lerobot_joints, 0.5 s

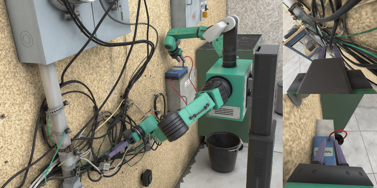R joints -37 137 18 62 -91 85 94, 473 -539 1022, -7 -72 -69, -99 10 0, 26. L joints 71 72 -112 119 2 -104 104, 457 432 873, 44 85 -29, 75 -53 -41, 24. Torso joints 675. Camera -192 1306 1550, 44 -82 -36, -89 -45 -8
{"right_j1.pos": -37.3, "right_j2.pos": 137.3, "right_j3.pos": 17.5, "right_j4.pos": 62.5, "right_j5.pos": -91.0, "right_j6.pos": 85.4, "right_j7.pos": 93.7, "right_grip.pos": 33, "left_j1.pos": 71.0, "left_j2.pos": 72.2, "left_j3.pos": -112.1, "left_j4.pos": 119.3, "left_j5.pos": 1.8, "left_j6.pos": -104.2, "left_j7.pos": 103.8, "left_grip.pos": 30, "t1.pos": 674.6}

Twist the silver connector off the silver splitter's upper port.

{"right_j1.pos": -37.2, "right_j2.pos": 137.3, "right_j3.pos": 17.5, "right_j4.pos": 62.6, "right_j5.pos": -91.0, "right_j6.pos": 85.5, "right_j7.pos": 93.7, "right_grip.pos": 33, "left_j1.pos": 73.7, "left_j2.pos": 90.9, "left_j3.pos": -112.4, "left_j4.pos": 129.6, "left_j5.pos": -2.7, "left_j6.pos": -77.9, "left_j7.pos": 77.0, "left_grip.pos": 30, "t1.pos": 674.4}
